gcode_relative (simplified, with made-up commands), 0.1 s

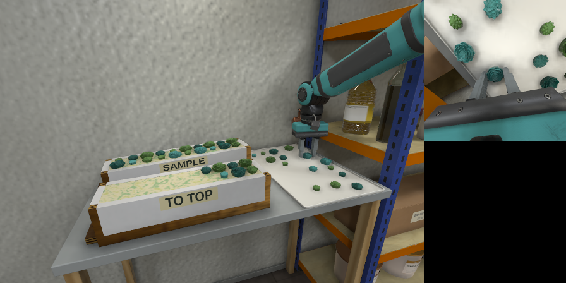R 809 10 17, 0 0 -100, 26 97 0, 34. Camera 184 507 334, 92 -20 -33, -23 -97 -5

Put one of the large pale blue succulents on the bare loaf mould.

G91 G1 X-0.2 Y-0.3 Z3.0 A0.0 B0.0 C0.0 S31.2
